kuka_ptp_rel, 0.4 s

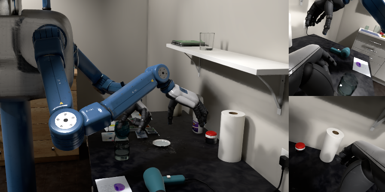R joints 8 55 -5 124 43 -74 48, 661 -395 217, 11 24 -96, 97 -22 6, 114, tips 21 -1 177, 30 134 178, 5 133 178, -18 134 173, -39 134 152. L joints 39 25 -71 110 74 -41 27, 434 -217 130, -57 -53 -63, -64 77 -7, 71, tips 22 -5 177, 21 -133 178, 8 -62 106, -14 -57 94, -30 -56 84. Torso joints 411. Camera 182 -1675 663, 21 95 -24, 98 -21 2

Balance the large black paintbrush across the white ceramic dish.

R: PTP_REL {A1 -0.06, A2 0.03, A3 0.06, A4 0.04, A5 0.02, A6 0.02, A7 0.01}
L: PTP_REL {A1 2.93, A2 0.78, A3 1.45, A4 -2.15, A5 16.86, A6 -7.14, A7 -23.90}
L: GRIP(48.2)
L: SET_thumb({thumb_x 0.1, thumb_y -12.4, thumb_z -2.1})
L: SET_index({index_x 0.2, index_y 14.4, index_z 0.0})
